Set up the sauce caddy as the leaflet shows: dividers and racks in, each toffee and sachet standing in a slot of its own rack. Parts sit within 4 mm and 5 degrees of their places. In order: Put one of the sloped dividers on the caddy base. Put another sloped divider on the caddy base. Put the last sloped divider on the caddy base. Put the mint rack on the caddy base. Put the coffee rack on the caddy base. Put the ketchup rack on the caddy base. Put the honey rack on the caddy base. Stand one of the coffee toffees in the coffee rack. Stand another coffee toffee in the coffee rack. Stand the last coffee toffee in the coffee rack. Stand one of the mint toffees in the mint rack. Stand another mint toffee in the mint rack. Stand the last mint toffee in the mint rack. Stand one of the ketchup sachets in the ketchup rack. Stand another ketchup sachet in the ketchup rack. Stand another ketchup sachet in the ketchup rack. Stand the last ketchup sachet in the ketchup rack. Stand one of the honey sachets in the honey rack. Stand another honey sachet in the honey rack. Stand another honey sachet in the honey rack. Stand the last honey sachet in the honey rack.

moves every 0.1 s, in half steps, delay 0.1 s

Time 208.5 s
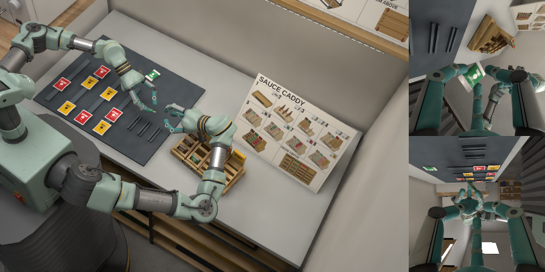C556 R497838494425544549434453441029t500477647i519511646m481511646e522828398 L479851512555552435583465543038t500525646i525487647m475488647e377815549

R497498500 L546462452452550454500i484503496m517502495
L535468460461538462500i484503495
L522476473474524472500
L509484485485512484500i483503494m518501494
Li482503494
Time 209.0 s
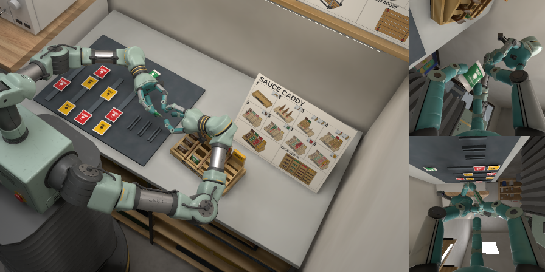C556 R497838494425544549434453441029t500477647i519511646m481511646e522828398 L486845504542519411584455531038t500525646i525487648m475488647e393825539

hold
Li481503493m519501493
hold
Lm520501493
Li480503493
Li480503492
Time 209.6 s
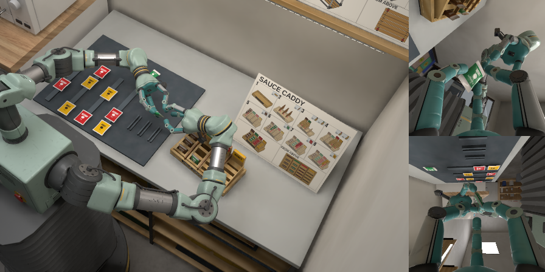C556 R497838494425544549434453441029t500477647i519511646m481511646e522828398 L487844504542516410583454531038t500525646i525487647m476487647e394825538

R494496499 Lm521501492
R493496501 Li479503492
R491496502 Li479503492
L495496496
Li478503491m522501491
